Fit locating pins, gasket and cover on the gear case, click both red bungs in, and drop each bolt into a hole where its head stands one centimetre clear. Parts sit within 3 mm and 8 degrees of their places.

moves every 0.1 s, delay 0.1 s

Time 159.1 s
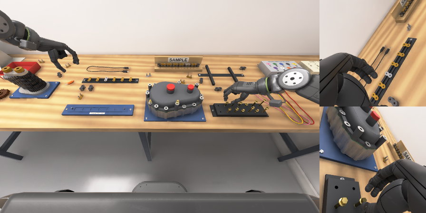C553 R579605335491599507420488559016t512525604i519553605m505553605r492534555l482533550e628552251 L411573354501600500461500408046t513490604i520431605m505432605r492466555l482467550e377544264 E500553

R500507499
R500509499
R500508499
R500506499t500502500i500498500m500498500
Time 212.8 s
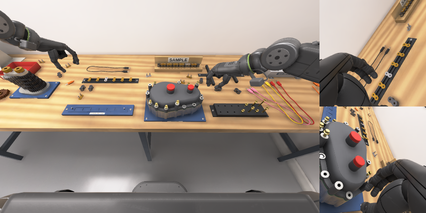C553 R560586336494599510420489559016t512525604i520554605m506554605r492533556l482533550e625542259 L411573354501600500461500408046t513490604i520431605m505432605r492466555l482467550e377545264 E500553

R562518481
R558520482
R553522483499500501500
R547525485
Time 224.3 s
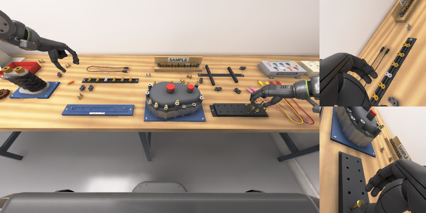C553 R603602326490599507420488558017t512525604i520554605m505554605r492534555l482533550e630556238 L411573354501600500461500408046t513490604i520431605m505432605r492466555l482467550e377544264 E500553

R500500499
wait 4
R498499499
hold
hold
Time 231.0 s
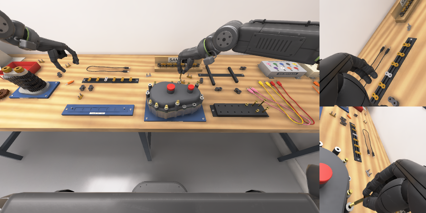C553 R525582356490599507420488558000t512533604i520545605m505544606r491536547l482535543e602532290 L411573354501600500461500408046t513490604i520431605m505432605r492466555l482467550e377544263 E500553

R499501498505500497500
R498503497506500496500
R499505497505500497500
R500506498
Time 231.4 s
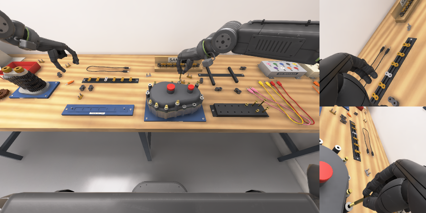C553 R524583356494599512419488558000t512533604i520545605m505544606r491536547l482535543e602531290 L411573354501600500461500408046t513490604i520431605m505432605r492466555l482467550e377544263 E500553

R501507499
R501507499
R501507499
R500506499
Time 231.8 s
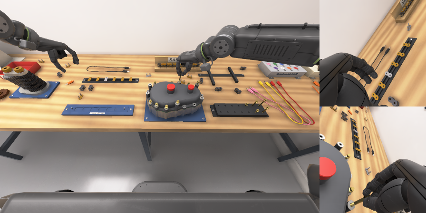C553 R524585356494599514419487557000t512533604i520545605m505544606r491536547l482535543e602531290 L411573354501600500461500408046t513490604i520431605m505432605r492466555l482467550e377544263 E500553

R501506499
R501506499
R501506499
R501506499
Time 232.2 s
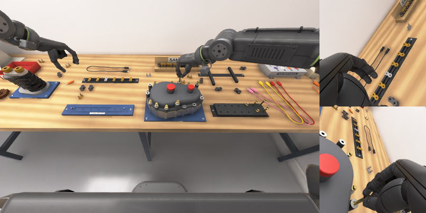C553 R524588356494599514419488557000t512533604i520545605m505544606r491536547l482535543e602533290 L411573354501600500461500408046t513490604i520431605m505432605r492466555l482467550e377544264 E500553

R500507498
R500507498
R501505499e497498502
R501503499e497498502
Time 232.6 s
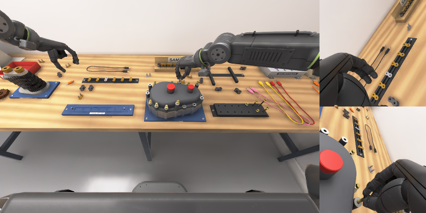C553 R524590356494599514419487558000t512533604i520545605m505544606r491536547l482535543e602533291 L411573354501600500461500408046t513490604i520431605m505432605r492466555l482467550e377544263 E500553

hold
hold
hold
R501499499500502500500t501504499i499497499m500498499
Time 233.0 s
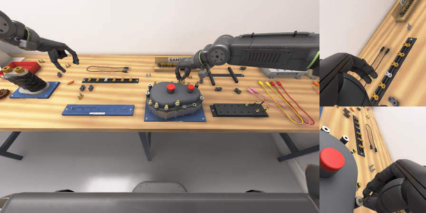C553 R524591356494599514419488558000t512533604i520545605m505544606r491536547l482535543e601533291 L411573354501600500461500408046t513490604i520431605m505432605r492466555l482467550e377544263 E500553

R501499499500503500500t500501500i500499500m500499500
Rt500499500i500501500m500501500
Rt500498500i500502500m500502500
Rt500498500i500502500m500503500
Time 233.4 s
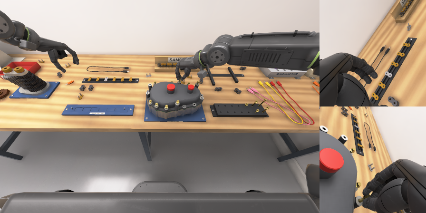C553 R524591356495599514421488560002t512531605i520547606m505545606r491536547l482535543e601532291 L411573354501600500461500408046t513490604i520431605m505432605r492466555l482467550e377544264 E500553

Rt500497500i500503500m500503500
R501496498t501494500i500506500m500507500r500498502l500499503
R504492498t501499500i500502500m500502500r500498503
R512486496t501496500i500504500m501505500r500498506l500498505
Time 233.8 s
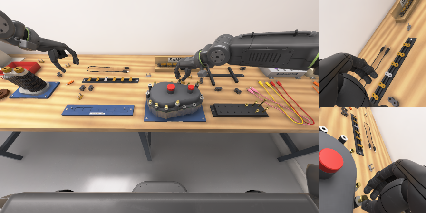C553 R525590356495599514421488560012t512527605i520551606m505551606r492535549l482534545e601532290 L411573354501600500461500408046t513490604i520431605m505432605r492466555l482467550e377544263 E500553

R522483493499500501500t500498500
R537485490l500500502
R549488487499500501500r500500502l501500501
R559493485499500501500r500500502l501500501e534515464
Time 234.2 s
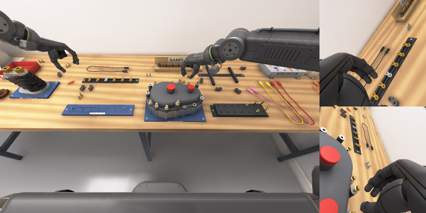C553 R536585354494599513421487560016t512525605i520553606m506554606r492534554l482533548e610534283 L411573354501600500461500408046t513490604i520431605m505432605r492466555l482467550e377544263 E500553

R565496483498499501500e533518461
R568499483l500500501e531519458
R570501482l500500501e527522459
R570504482498500500500e523520459
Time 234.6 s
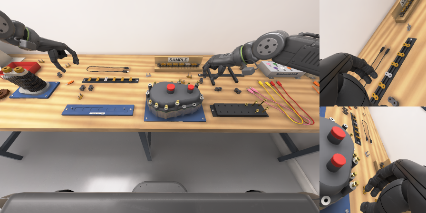C553 R559584348493599512421487559016t512525605i520554606m506554606r492534555l482533550e621541268 L411573354501600500461500408046t513490604i520431605m505432605r492466555l482467550e377544264 E500553

R570506482
R569508482498499500500
R568511482
R565514483499500501500
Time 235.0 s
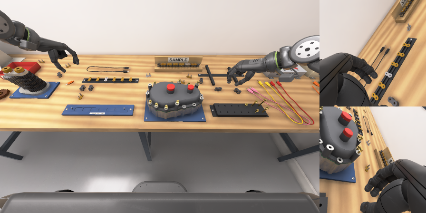C553 R583587342492599510420488559016t512525605i520554606m506554606r492534555l482533550e627548254 L411573354501600500461500408046t513490604i520431605m505432605r492466555l482467550e377544264 E500553

R562516484499500501500
R555519486498500500500
R548523488
R538525490498500500500
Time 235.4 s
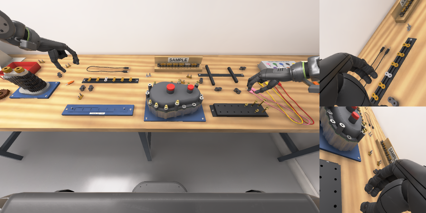C553 R603593337491599508420487559016t512525605i520554606m506554606r492534555l482533550e629552248 L411573354501600500461500408046t513490604i520431605m505432605r492466555l482467550e377545264 E500553

R529526492
R518522495
R510516497
R504509498
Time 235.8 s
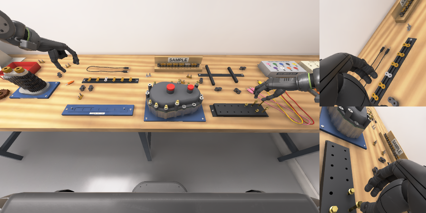C553 R611601335490599507420488559016t512525605i520554606m506554606r492534555l482533550e629553247 L411573354501600500461500408046t513490604i520431605m505432605r492466555l482467550e377544264 E500553

hold
R500500499500499500500
hold
hold
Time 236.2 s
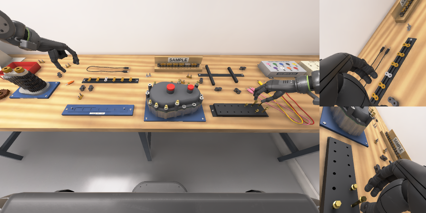C553 R611602335490599507420488559016t512525605i520554606m506554606r492534555l482533550e629553247 L411573354501600500461500408046t513490604i520431605m505432605r492466555l482467550e377544264 E500553

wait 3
R499499499
R498499499
hold
hold
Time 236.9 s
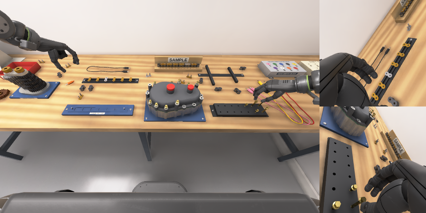C553 R611602335490599507420488559016t512525605i520554606m506554606r492534555l482533550e629553247 L411573354501600500461500408046t513490604i520431605m505432605r492466555l482467550e377544264 E500553

hold
R500501499
R500503498
R500507498
R500509498
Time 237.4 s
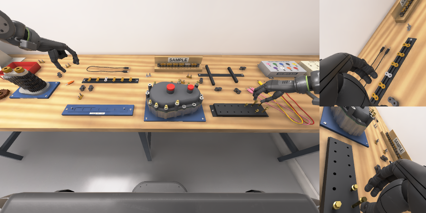C553 R611604335490599507420488559016t512525605i520554606m506554606r492534555l482533550e629554247 L411573354501600500461500408046t513490604i520431605m505432605r492466555l482467550e377544264 E500553

R500508499
R500505499t500504500i500496500m500496500
R499502499t500506500i500493500m500494500
Rt500506500m500494500
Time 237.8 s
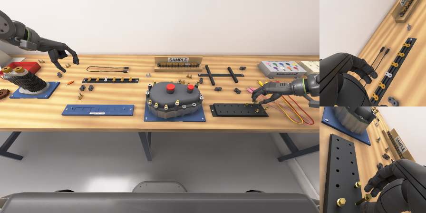C553 R611606335490599507420488559010t512528605i520550606m506551606r492534555l482533550e629554247 L411573354501600500461500408046t513490604i520431605m505432605r492466555l482467550e377544264 E500553

Rt500506499i500493499m500493499
Rt500501499i500494499m500497499
R500500499t501506498i499497499m499497498
R500499499t501509497i498497499m499497498r500500498l500500498
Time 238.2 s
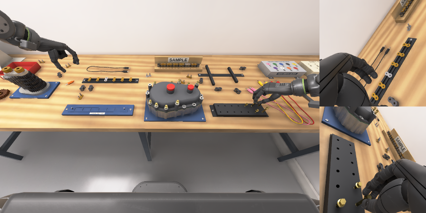C553 R611606335490599507420488559004t512530605i521545606m505547605r492534555l482533550e629554247 L411573354501600500461500408046t513490604i520431605m505432605r492466555l482467550e377544264 E500553

R500496499i499499499
R499491499i499497499m500497499r500500497l501500498
R497482499i499496498m500496498l501501498
R493473499r500500498
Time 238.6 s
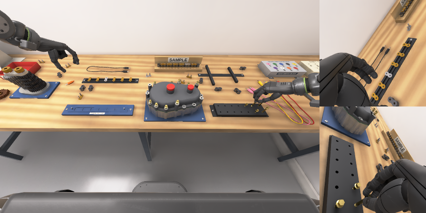C553 R611603335490599507420488559000t513533604i520545605m505547605r492534552l482533547e629554247 L411573354501600500461500408046t513490604i520431605m505432605r492466555l482467550e377544264 E500553

R484467498r500500498l500500498
R473465498
R460467497t500506498i500498499r500500498l500500498
R449471496
